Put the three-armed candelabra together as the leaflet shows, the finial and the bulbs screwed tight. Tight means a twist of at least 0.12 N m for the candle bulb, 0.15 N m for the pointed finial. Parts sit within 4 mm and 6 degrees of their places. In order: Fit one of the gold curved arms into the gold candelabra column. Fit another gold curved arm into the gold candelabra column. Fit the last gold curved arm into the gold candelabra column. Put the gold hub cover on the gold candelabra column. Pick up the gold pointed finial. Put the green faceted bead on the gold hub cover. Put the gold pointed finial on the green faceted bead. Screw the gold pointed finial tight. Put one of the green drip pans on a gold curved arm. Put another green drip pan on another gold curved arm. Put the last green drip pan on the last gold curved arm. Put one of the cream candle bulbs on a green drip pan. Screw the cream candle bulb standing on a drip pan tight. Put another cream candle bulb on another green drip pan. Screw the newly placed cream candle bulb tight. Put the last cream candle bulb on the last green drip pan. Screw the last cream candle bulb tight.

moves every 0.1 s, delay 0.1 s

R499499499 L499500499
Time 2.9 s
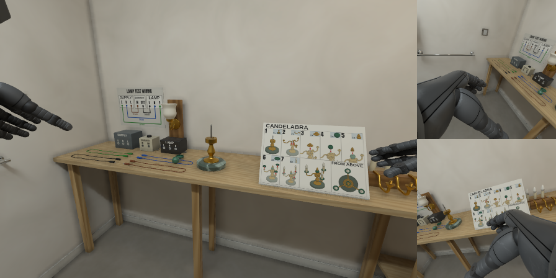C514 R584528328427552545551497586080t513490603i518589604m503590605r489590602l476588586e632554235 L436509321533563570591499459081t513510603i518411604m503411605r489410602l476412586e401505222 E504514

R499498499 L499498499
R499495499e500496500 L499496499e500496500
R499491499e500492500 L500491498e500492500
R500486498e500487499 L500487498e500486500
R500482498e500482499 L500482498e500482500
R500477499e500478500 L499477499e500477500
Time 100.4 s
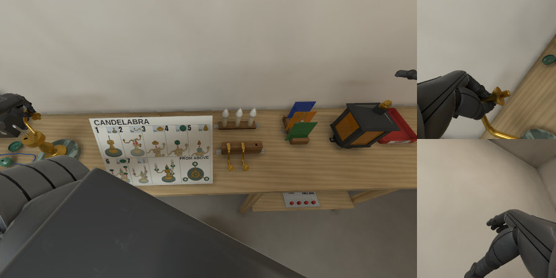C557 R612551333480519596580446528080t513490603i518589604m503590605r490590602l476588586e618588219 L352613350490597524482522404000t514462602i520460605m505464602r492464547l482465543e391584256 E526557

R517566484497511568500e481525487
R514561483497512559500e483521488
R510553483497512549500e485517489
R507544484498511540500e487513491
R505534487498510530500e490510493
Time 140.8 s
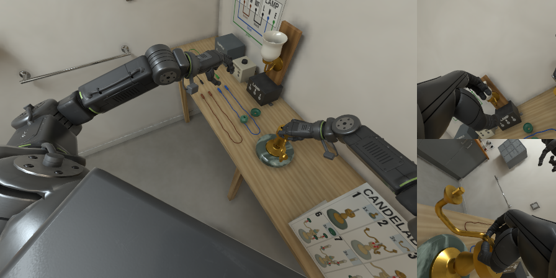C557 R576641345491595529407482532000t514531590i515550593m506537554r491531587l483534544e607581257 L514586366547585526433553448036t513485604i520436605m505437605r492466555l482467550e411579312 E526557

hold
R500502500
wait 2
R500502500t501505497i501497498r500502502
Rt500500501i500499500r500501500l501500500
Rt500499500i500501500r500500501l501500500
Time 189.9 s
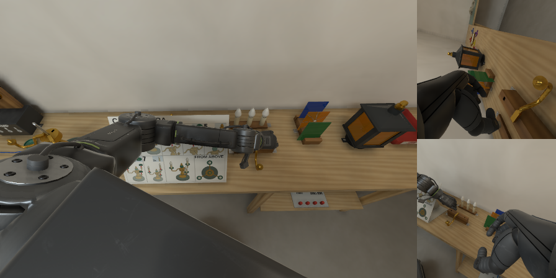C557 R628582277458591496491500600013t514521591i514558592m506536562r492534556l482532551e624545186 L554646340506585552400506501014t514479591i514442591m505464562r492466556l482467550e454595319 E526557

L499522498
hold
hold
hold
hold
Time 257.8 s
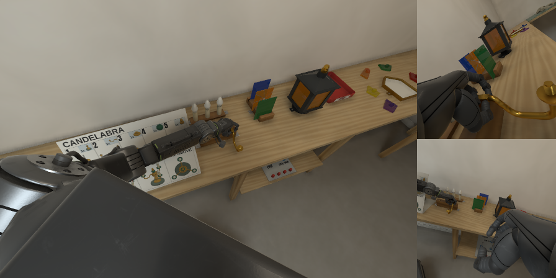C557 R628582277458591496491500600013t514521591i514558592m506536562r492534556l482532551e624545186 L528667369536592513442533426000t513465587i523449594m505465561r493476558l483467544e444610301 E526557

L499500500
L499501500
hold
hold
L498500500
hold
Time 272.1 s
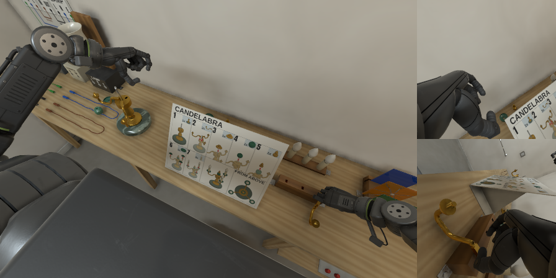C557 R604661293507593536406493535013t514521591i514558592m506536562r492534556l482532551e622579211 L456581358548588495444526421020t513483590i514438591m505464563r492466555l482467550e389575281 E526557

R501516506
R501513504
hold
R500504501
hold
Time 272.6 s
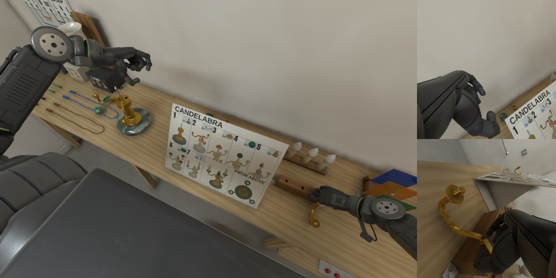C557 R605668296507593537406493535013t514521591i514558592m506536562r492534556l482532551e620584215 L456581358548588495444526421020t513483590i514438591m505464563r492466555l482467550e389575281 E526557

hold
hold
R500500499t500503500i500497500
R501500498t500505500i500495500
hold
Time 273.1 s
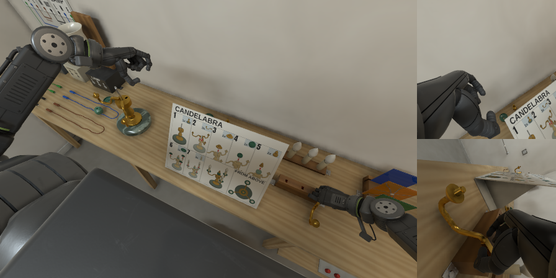C557 R605668296507593537407493535011t514522590i514556592m506536562r492534556l482532551e620584215 L456581358548588495444526421020t513483590i514438591m505464563r492466555l482467550e390575281 E526557

Ri500495500
Ri500495500
Rt500501500i500495500
Rt500497500i501495500
Ri501495500
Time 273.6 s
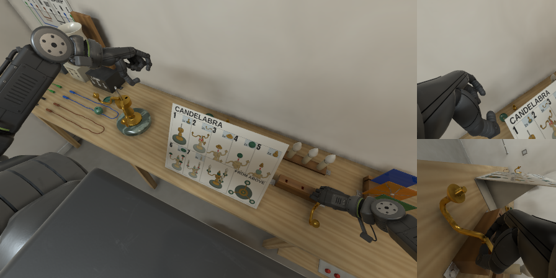C557 R605668295507593537407493535004t514526590i515549592m506536562r492534556l482532551e620584215 L456581358548588495444526421020t513483590i514438591m505464563r492466555l482467550e389575281 E526557

Rt501502499i501498498l500500499
R500500499t501509497i501493495m500500498r500500498l500500498
Rt502514494i502489492m500500497l501500498
Rt501514494i502488492r500500497l501500498
Rt502514493i503487492m500500497l501500498
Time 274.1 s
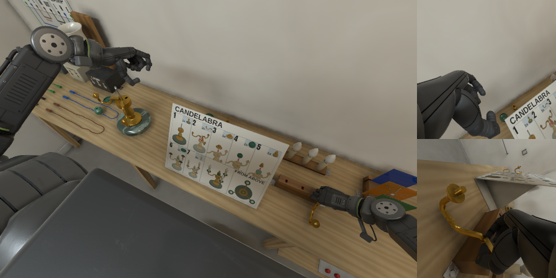C557 R605668295507593537407493535003t515526590i516547591m506536560r492534554l482533549e620584215 L456581358548588495444526421020t513483590i514438591m505464563r492466555l482467550e389575281 E526557

Rm500500497r500500498
Rr500500498l500500498
Rm500500497r500500498l500500498
hold
Rt502514493m500500497r500500498l500500498
Rr499500505
hold
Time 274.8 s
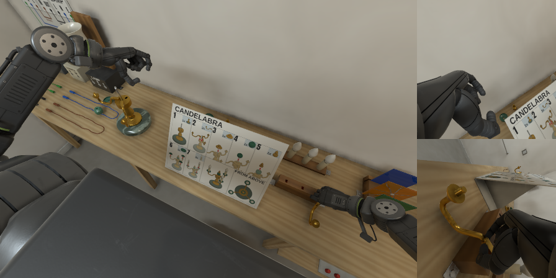C557 R605668295507593537407493535002t514527590i515547591m506536554r492534550l482533545e620584215 L456581358548588495444526421020t513483590i514438591m505464563r492466555l482467550e389575281 E526557

hold
Rr499501505
Rr499501506
hold
Rr500501506
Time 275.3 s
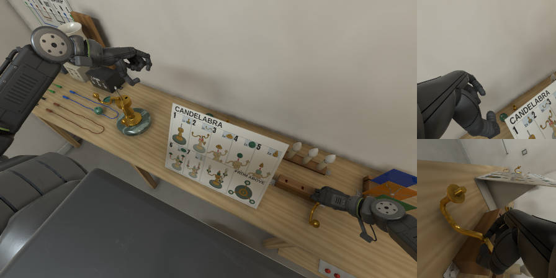C557 R605668295507593537407493535002t514527590i515547592m506536553r491534558l482533544e620584215 L456581358548588495444526421020t513483590i514438591m505464563r492466555l482467550e389575281 E526557

Rr500502506
hold
hold
Rr501496500
hold
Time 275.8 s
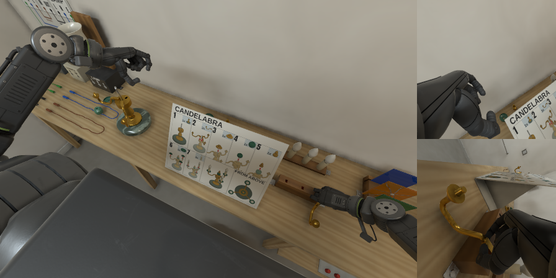C557 R605668295507593537407493535002t514527590i515547592m506536553r491536566l483533544e620584215 L456581358548588495444526421020t513483590i514438591m505464563r492466555l482467550e389575281 E526557

Rr501496500
Rr500498502
hold
Rr500499503
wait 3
Rr500501504
Rr500504506
Rr499504506
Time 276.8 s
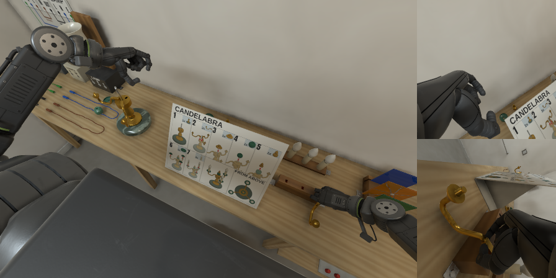C557 R605668295507593537407493535002t514527590i515547592m506536553r492531571l483533544e620584215 L456581358548588495444526421020t513483590i514438591m505464563r492466555l482467550e389575281 E526557

Rr499504506
Rr499504506
hold
Rr500503504
hold
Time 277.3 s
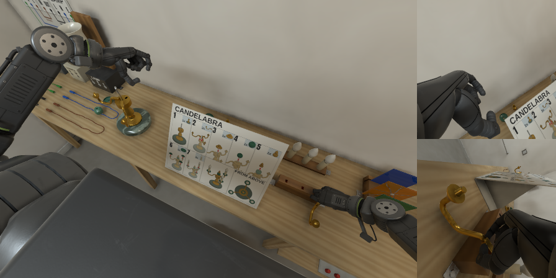C557 R605668295507593537407493535002t514527590i515547592m506536553r490537580l483533544e620584215 L456581358548588495444526421020t513483590i514438591m505464563r492466555l482467550e389575281 E526557

hold
Rr501495500
Rr501495500
hold
Rr500495500
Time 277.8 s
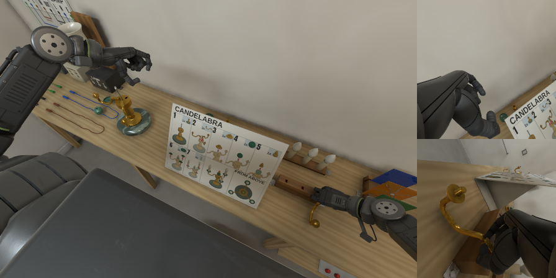C557 R605668295507593537407493535002t514527590i515547592m506536553r491534582l483533544e620584215 L456581358548588495444526421020t513483590i514438591m505464563r492466555l482467550e389575281 E526557

hold
Rr500498501
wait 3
Rr500500503
hold
Rr500501503
Rr500501503
Rr500501503
hold
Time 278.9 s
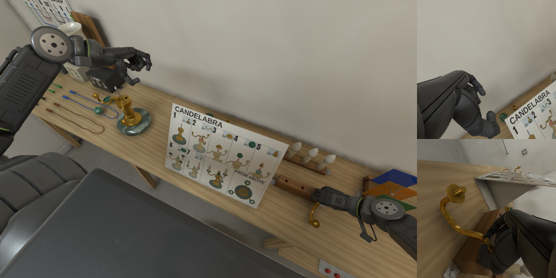C557 R605668295507593537407493535002t514527590i515547592m506536553r492531586l483533544e620584215 L456581358548588495444526421020t513483590i514438591m505464563r492466555l482467550e389575281 E526557

hold
Rr500502503
Rr499504504
Rr499505505
Rr497506505
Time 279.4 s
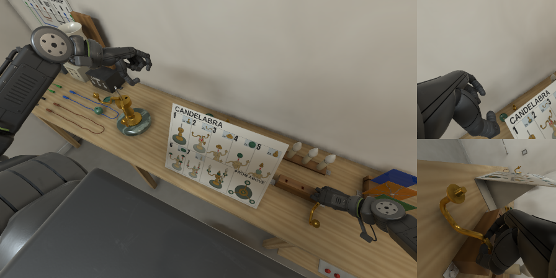C557 R605668295507593537407493535002t514527590i515547592m506536553r492531588l483533544e620584215 L456581358548588495444526421020t513483590i514438591m505464563r492466555l482467550e389575281 E526557

Ri502491495r498507506
Rr499507506
hold
R499499499
R499496499499500501500
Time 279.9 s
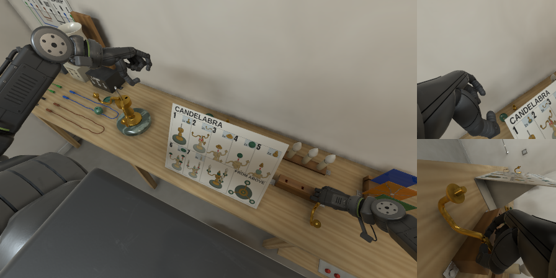C557 R605668296507593537407493535002t515527591i517547592m506536553r491533589l483533544e620584215 L456581358548588495444526421020t513483590i514438591m505464563r492466555l482467550e389575281 E526557

R499492499498500501500
R499488499
R498485499r500497498e506489500
R498482499r501495496
R499478499r501493494
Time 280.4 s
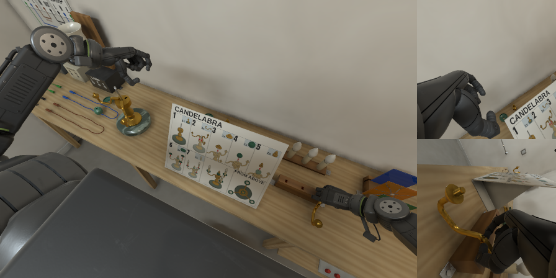C557 R605665295507593535407493535002t515528591i517548593m506536553r491534590l483533544e620582214 L456581358548588495444526421020t513483590i514438591m505464563r492466555l482467550e389575281 E526557

R499474499r501494495
R500473499i500491495r501498499
R500476499r500503504
R500481499
R500488499
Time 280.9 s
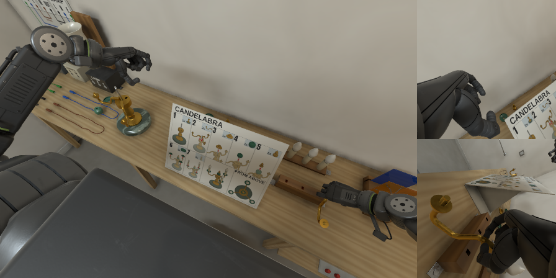C557 R605656295507593535407493535001t514528590i517548593m506536553r493528586l483533544e624576212 L456581358548588495444526421020t513483590i514438591m505464563r492466555l482467550e389575281 E526557

hold
hold
hold
hold
E495499
E476493
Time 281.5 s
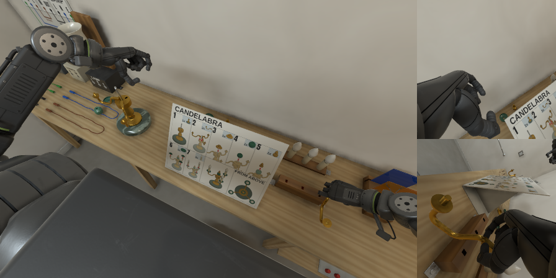C557 R605653295506593535407493535001t514529590i517548593m506536553r493529587l483533544e624575211 L456581358548588495444526421020t513483590i514438591m505464563r492466555l482467550e389575281 E526557

E448485
E416476
E387467
E363460
E346455
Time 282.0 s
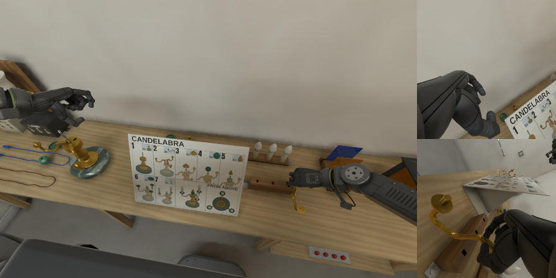C552 R582654321496593536400493506001t514529590i517548593m506536553r493529587l483533544e625576246 L422582337547588509470526408020t513483590i514438591m505464563r492466555l482467550e381577244 E509552

E338453
E338453
E348456
E367461
E393469
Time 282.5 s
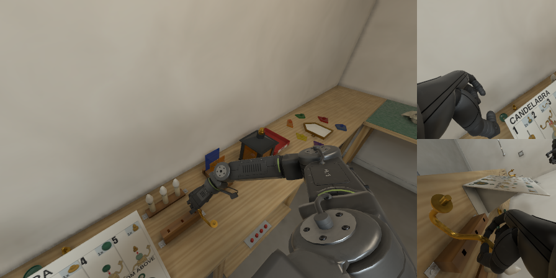C537 R481660345469593518434493425001t514529590i517548593m506536553r493529587l483533544e567581333 L370588228522588543555526420020t513483590i514438591m505464563r492466555l482467550e419582138 E456537

E424478
hold
hold
hold
hold
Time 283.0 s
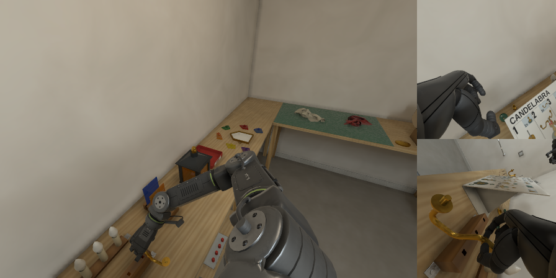C532 R444662330465593507462493408001t514529590i517548593m506536553r493529587l483533544e529584347 L378590184507588548578526442020t513483590i514438591m505464563r492466555l482467550e453584114 E437532

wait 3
E502500
E514500
E534501
E561501
E588502
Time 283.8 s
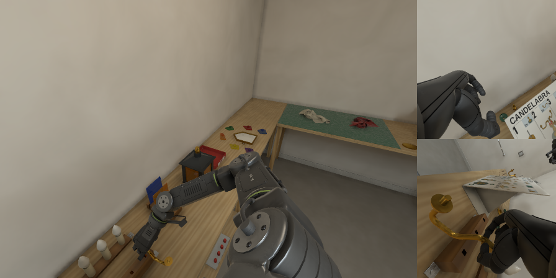C532 R449662333465593509458493409001t514529590i517548593m506536553r493529587l483533544e535584346 L376590190509588547575526439020t513483590i514438591m505464563r492466555l482467550e448584117 E440532

E613503
E635503
E653503
E667504
E675504
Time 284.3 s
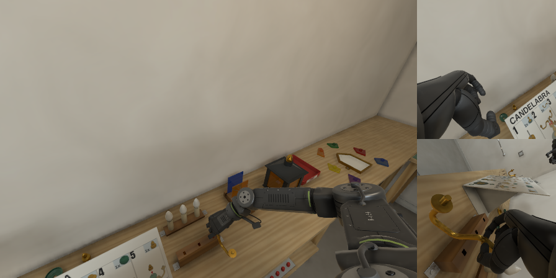C532 R518662345476593527414493449001t514529590i517548593m506536553r493529587l483533544e596583308 L377589268534588534527526407020t513483590i514438591m505464563r492466555l482467550e395584168 E474532

E678504
E676504
E668504
E655504
E637503
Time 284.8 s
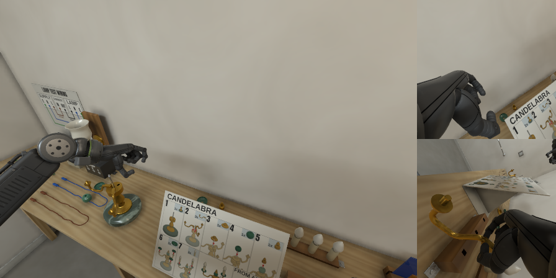C533 R602661294505593536405493531001t514529590i517548593m506536553r493529587l483533544e625583211 L451589349548588497448526418020t513483590i514438591m505464563r492466555l482467550e387584269 E523533

E616502
E590502
E563501
hold
hold
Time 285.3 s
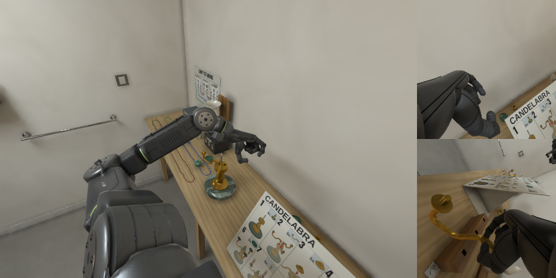C534 R622661216526593524447493584001t514529590i517548593m506536553r493529587l483533544e586583137 L541589355535588467408526470020t513483590i514438591m505464563r492466555l482467550e441583334 E563534

hold
hold
hold
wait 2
R497492499 L498503492499501499500
R496483498 L496507484497502499500
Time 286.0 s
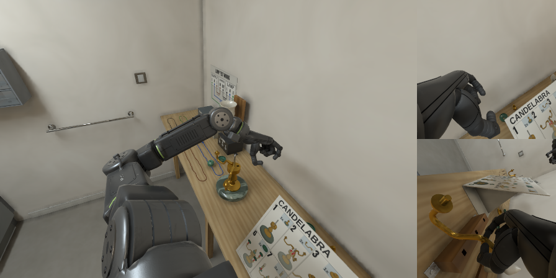C534 R621661209528593523451493587001t514529590i517548593m506536553r493529587l483533544e581583132 L548589352533588465406526476020t513483590i514438591m505464563r492466555l482467550e447583337 E566534

R495473496500502501500 L494512473495504498500
R496468495500506501500 L493515466494505497500
R500471495500512502500 L492518460493506496500
R505477495499516502500 L492520458493506496500
R509483495499520502500 L492521457492506496500
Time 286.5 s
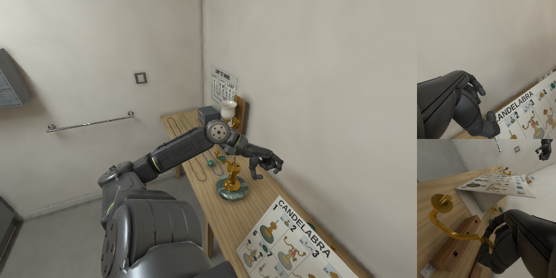C534 R620652208528594521456493590001t514529590i517548593m506536553r493529587l483533544e580577128 L546593342534584458406527478020t513483590i514438591m505464563r492466555l482467550e444589332 E566534

R510486495499522502500 L492520458492506496500
R511487496499523502500 L492520457492506496500
R511487495499523502500 L491520457492506496500e489515475
R509487493499522502500e499487495 L491521457492506497500
R508488490499523502500 L492521457492506497500
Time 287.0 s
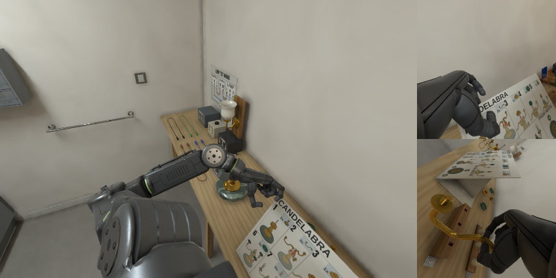C534 R624646206530595510485494599001t514529590i517549593m506536553r493529587l483533544e578572125 L544602325535577447406530483020t513483590i514438591m505464563r492466555l482467550e440598321 E566534

R505488486499523502500 L492521457492507496500
R503487482500523502500 L492520457492507496500
R501487477500523502500 L492520457492506496500
R499487472500523502500 L492520457492506496500
R496486467500523501500 L492520458493506496500
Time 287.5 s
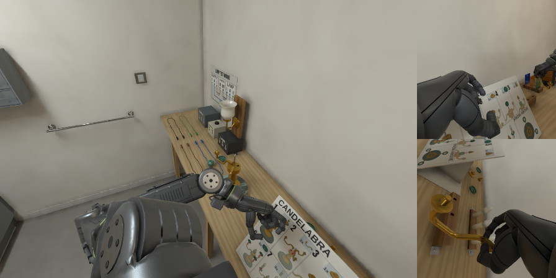C534 R627641199529596499520495598001t514529590i517549593m506536553r493529587l483533544e576566121 L541611305533568435407534488020t513483590i514438591m505464563r492466555l482467550e436603310 E566534

R493486463500523501500 L492519460493506497500
R491486458500523501500 L493516467494505497500
R488486454500523501500 L494513474495504498500
R487487452500523501500 L496508484
R486487451500524501500
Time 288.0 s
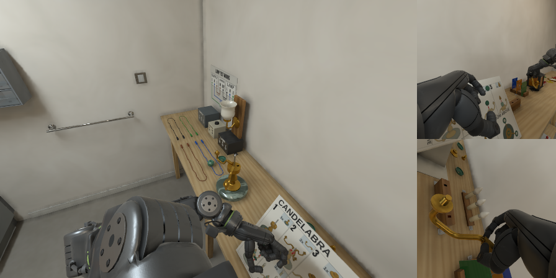C534 R624636182526596490550496587001t514529590i517549593m506536553r493529587l483533544e566558114 L538618291531561427408537491020t513483590i514438591m505464563r492466555l482467550e434607300 E566534

R487486450500524501500
R487486450500524501500
R487486450500523501500
R488487453500522501500
R491490466500516500500
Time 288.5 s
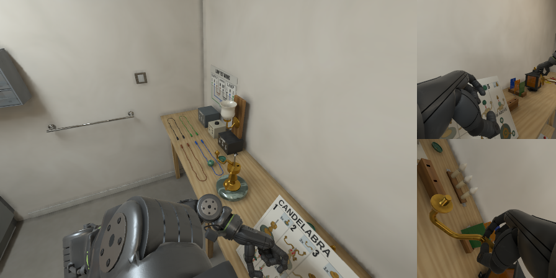C534 R620631164521596483573496568001t514529590i517549593m506536553r493529587l483533544e554546109 L538618290531560426408537492020t513483590i514438591m505464563r492466555l482467550e434607298 E566534

R495494481
hold
hold
hold
hold
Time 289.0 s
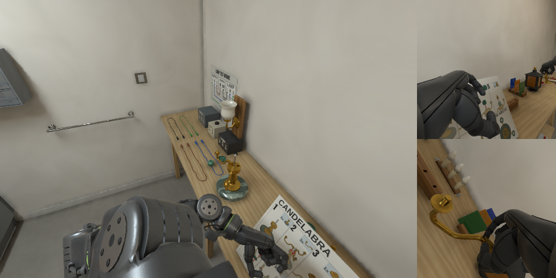C534 R618629155518596480582496557001t514529590i517549593m506536553r493529587l483533544e548542108 L538618290531560427408537492020t513483590i514438591m505464563r492466555l482467550e434607299 E566534

hold
hold
L499501501
R500499502
hold
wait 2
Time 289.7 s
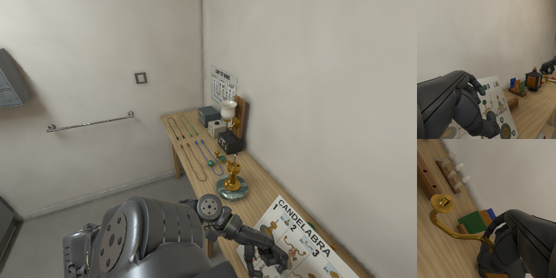C534 R618629155518596480582496557001t514529590i517549593m506536553r493529587l483533544e548542108 L538618290531560427408537492020t513483590i514438591m505464563r492466555l482467550e434607299 E566534

R499499500
hold
R497497492500504501500
R494493477500511501500
R491488463500517500500e474489497
R490486454500521500500
R489485451500523500500
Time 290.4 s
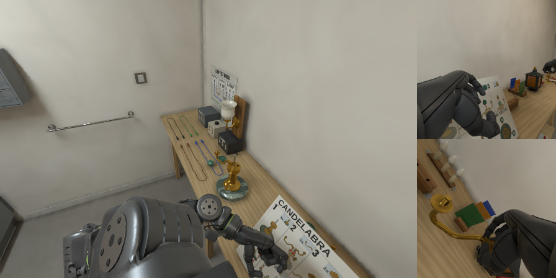C534 R616627147515596478588497547001t514529590i517549593m506536553r493529587l483533544e545540108 L538619290531560427408537492020t513483590i514438591m505464563r492466555l482467550e434607298 E566534

R489485450499523500500
R490485450499523499500
R491484450499523499500
R491484450499523499500
R490484450499523500500
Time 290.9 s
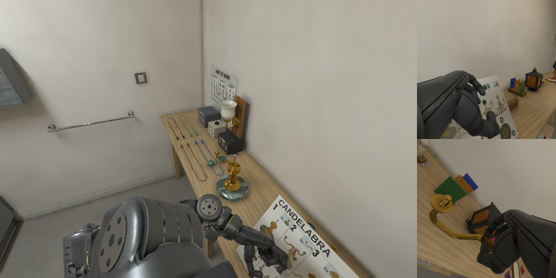C534 R613621129509596474598496520001t514529590i517549593m506536553r493530587l483533544e533535107 L538619290531560427408537492020t513483590i514438591m505464563r492466555l482467550e434607299 E566534

R490485450499523500500
R491485450499523499500
R491484450499523499500
R491484450499523499500
R491484450500523499500
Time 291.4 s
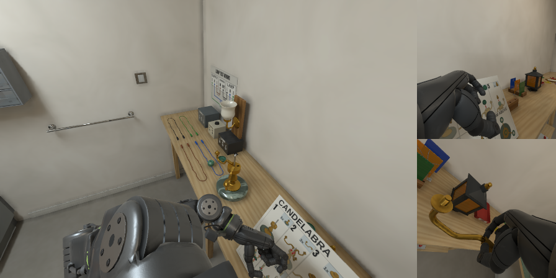C534 R609615106500596471599495485001t514529590i517549593m506536553r493530587l483533544e527530109 L538619290531560427408537492020t513483590i514438591m505464563r492466555l482467550e434607299 E566534

R491484450499523499500
R491484450499524499500
R491483450499523499500
R491484451499523500500e501497501
R491484451499523500500
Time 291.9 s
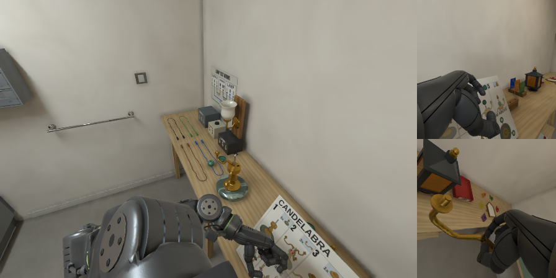C534 R605609085492596472589494454001t514529590i517549593m506536553r493530588l483533544e525526110 L538619290531560427408537492020t513483590i514438591m505464563r492466555l482467550e434607299 E566534

R492485454499522500500
R493486458499519499500
R494488466499516499500
R495491474499512499500
R496493483499508500500
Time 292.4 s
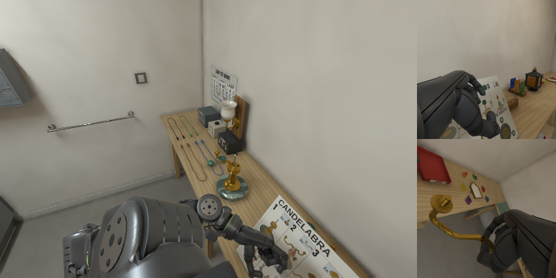C534 R602604068485596475573493432001t514529590i517549593m506536553r493530588l483533544e527526110 L538618290531560427408537492020t513483590i514438591m505464563r492466555l482467550e434607299 E566534

hold
R499497497500502500500
hold
hold
hold
hold
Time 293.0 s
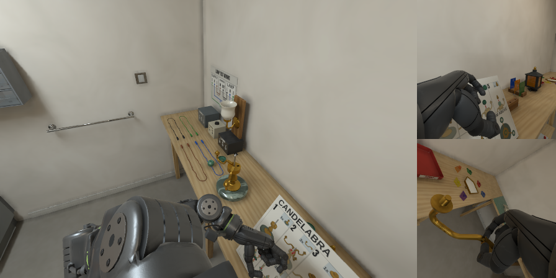C534 R602603064484596476569493428001t514529590i517549593m506536553r493530588l483533544e529526110 L538618290531560427408537492020t513483590i514438591m505464563r492466555l482467550e434607299 E566534

hold
R500499502
L500500502
hold
R500498502
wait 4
R499494501e499495500 L499495501e500495500
R499486501e499487500 L499487501e500487500
R500478501e499480500 L500480501e500479500
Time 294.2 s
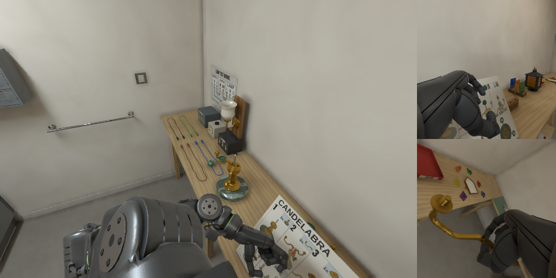C534 R602603064484596476569493428001t514529590i517549593m506536553r493530588l483533544e529527110 L538618290531560427408537492020t513483590i514438591m505464563r492466555l482467550e434607299 E566534

R500476502e500477500 L500478501e500477500
R500480502e500481500 L500482501e500481500
hold
hold
hold
